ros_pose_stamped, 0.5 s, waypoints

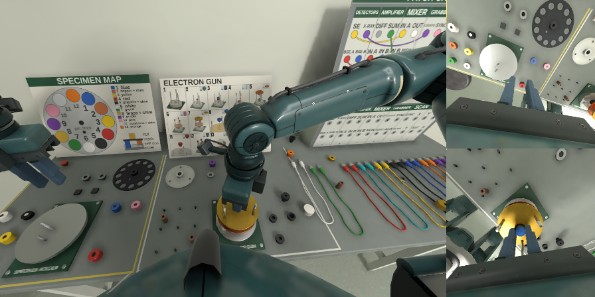R 297 -60 121, 0 0 -100, 92 -40 0, 20. L 344 342 190, 0 0 -100, 16 -99 0, 23. Base. Camera 112 -7 464, 73 -6 -68, -9 -100 0
right_pose: {position: {x: 0.2974, y: -0.0599, z: 0.1206}, orientation: {x: 0.836, y: 0.549, z: -0.001, w: 0.001}}
right_gripper: {position: 0.0198}
left_pose: {position: {x: 0.3436, y: 0.3418, z: 0.1903}, orientation: {x: -0.997, y: -0.079, z: 0.000, w: 0.002}}
left_gripper: {position: 0.0229}
base: {forward: 0.0000, left: 0.0000, turn_left: 0.000}

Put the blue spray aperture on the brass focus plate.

right_pose: {position: {x: 0.2969, y: -0.0598, z: 0.1159}, orientation: {x: 0.836, y: 0.549, z: 0.000, w: 0.001}}
right_gripper: {position: 0.0352}
left_pose: {position: {x: 0.3437, y: 0.3419, z: 0.1902}, orientation: {x: -0.997, y: -0.079, z: 0.000, w: 0.002}}
